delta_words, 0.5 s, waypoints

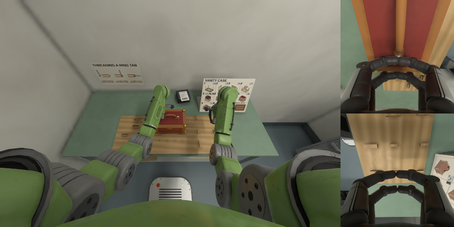R 298 687 409, 0 100 0, -1 0 100, 0, tips 18 -9 129, 18 6 129, -18 8 128, -18 -7 129. L -79 717 456, -13 99 0, 1 0 -100, 0, tips 18 7 129, 18 -4 130, -18 -5 130, -18 5 130. Base. Head 0 56. Camera 873, 0 83 56, 100 0 0

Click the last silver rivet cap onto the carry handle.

R up 1 near 1 tipaway 0t500510494i500486491m500486491r500514491 L up 1 near 1 tipaway 0 open 1t500488493i500518487m500519486r500480486 B500500500 E501500
